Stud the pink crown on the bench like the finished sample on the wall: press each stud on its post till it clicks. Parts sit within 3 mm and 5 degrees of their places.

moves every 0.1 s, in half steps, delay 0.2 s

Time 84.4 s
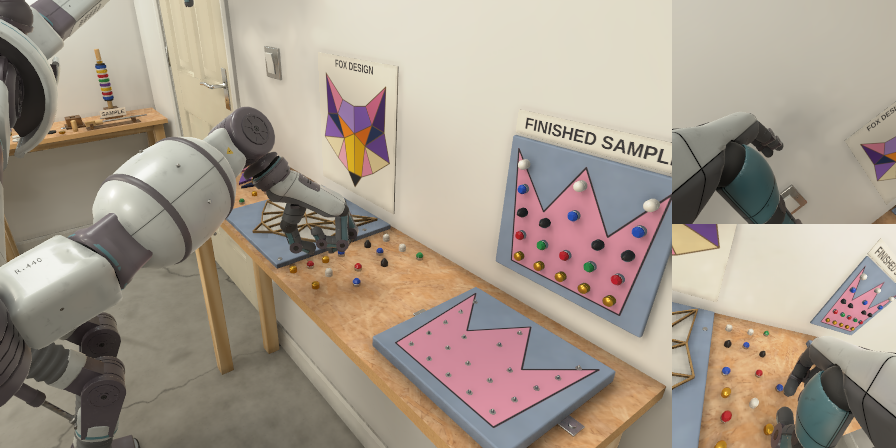C527 R493614430500600500600500496007t524539634i526578635m508554593e408579332 L431505555529594520416535458119t522514652i530370654m506370654e341492633

R509508514500508500500e520498509
R509506514500508500500e523500513
R507506512500508500500e519506513
R504504508
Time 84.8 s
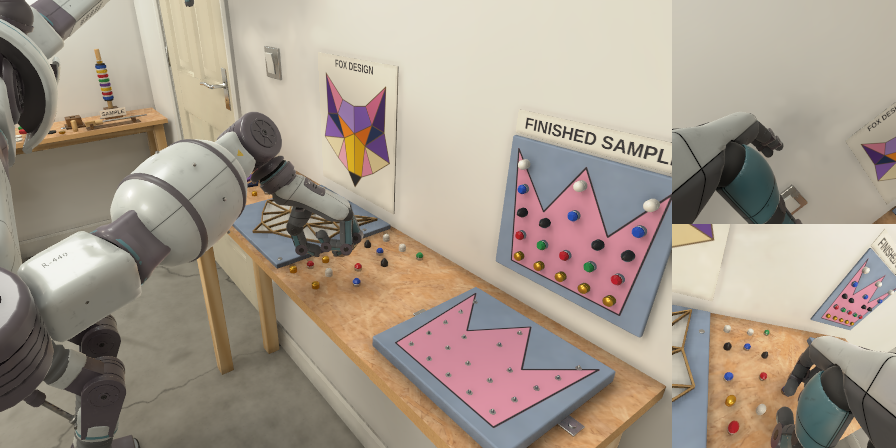C527 R495616433500600500599500490007t524539634i526578635m508554593e414579335 L431505555529594520416535458119t522514652i530370654m506370654e341492633

hold
hold
hold
hold
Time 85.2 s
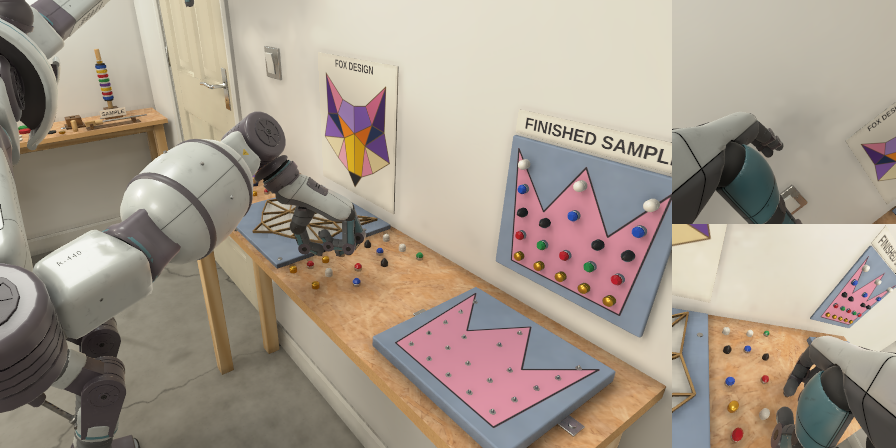C527 R496616434500600500599500488007t524539634i526578635m508554593e415580336 L431505555529594520416535458119t522514652i530370654m506370654e341492633

R497526514
R495550524 L500500500
R495552518
R498538506
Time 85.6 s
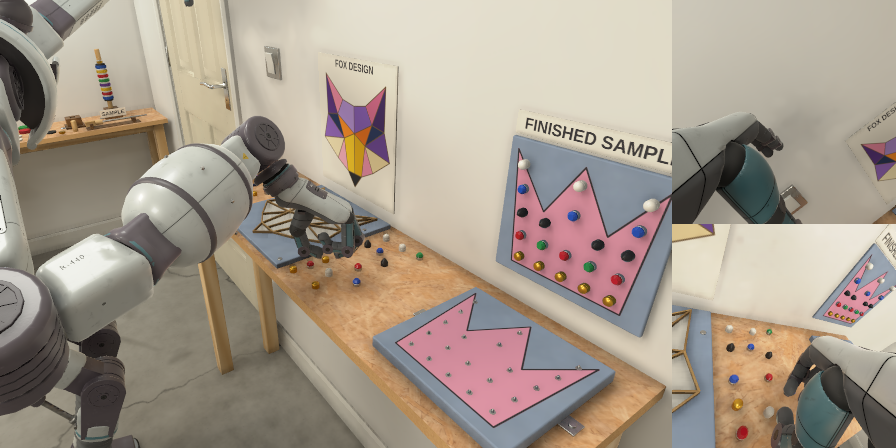C527 R495622436500600500599500488007t524539634i526578635m508554593e415584338 L431505555529594520416535458119t522514652i530370654m506370654e341492633

R500524500
R500516500t500503500i500499501
R500510500t500506500i500496501
R500506500i500495500
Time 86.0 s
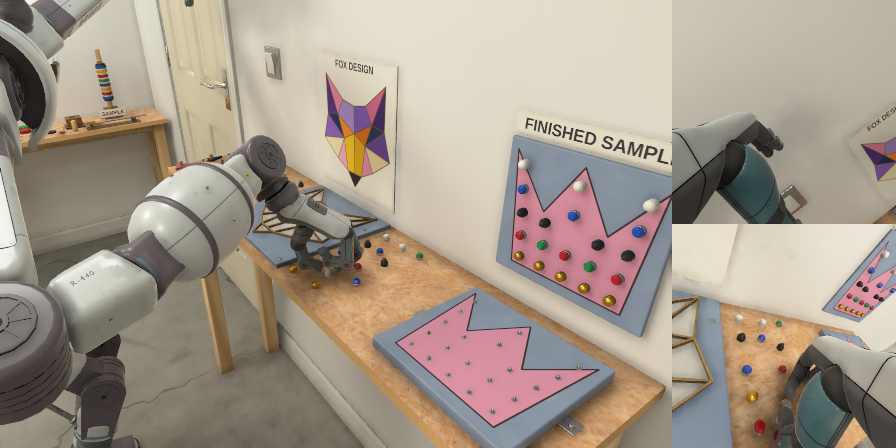C527 R495628437500600500599500488006t524539634i526578635m508554593e414587339 L431505555529594520416535458119t522514652i530370654m506370654e341492633

Rt500504500i500494500
Rt500503500i501494500
Rt500500498i500498498m500500499
Rt501504496i501494496m500500496
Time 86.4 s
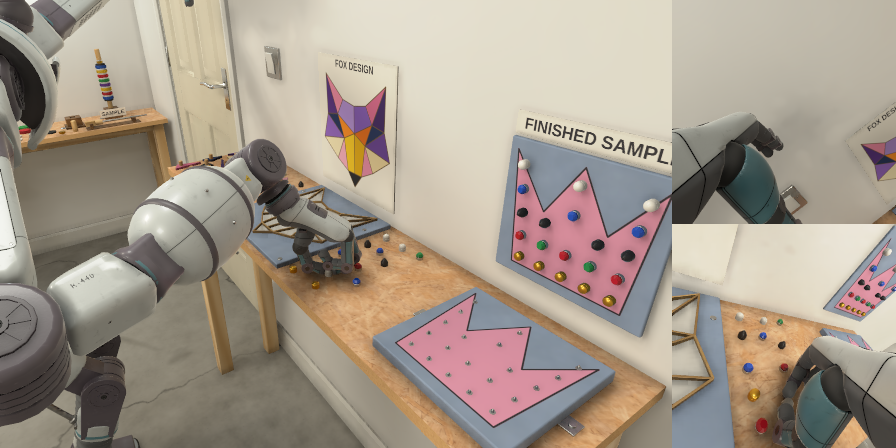C527 R495629437500600500599500488000t524544634i527573637m508554593e413588339 L431505555529594520416535458119t522514652i530370654m506370654e341492633

R500500500t502509494i502491494
R500486500m500500496
R502470500t501508497i501493496m500500496
R512454493500502500500t501505499i501495498m500500496
